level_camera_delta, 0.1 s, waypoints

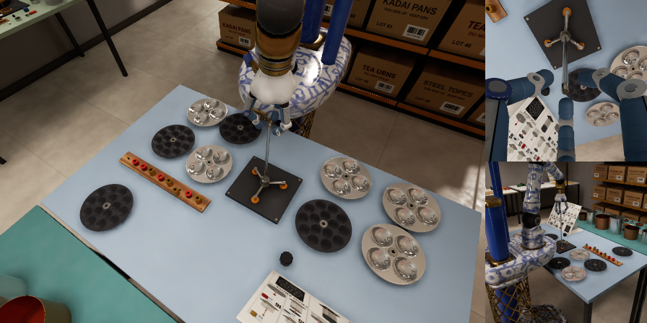R 51 429 412, 0 100 1, 100 0 4, 31, tips 0 -24 147, 20 12 147, -21 12 146. Base. Camera 1515, -2 82 58, 100 3 0

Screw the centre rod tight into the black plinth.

R499501500499462499493t500504500i497498500m503499500 B500500500
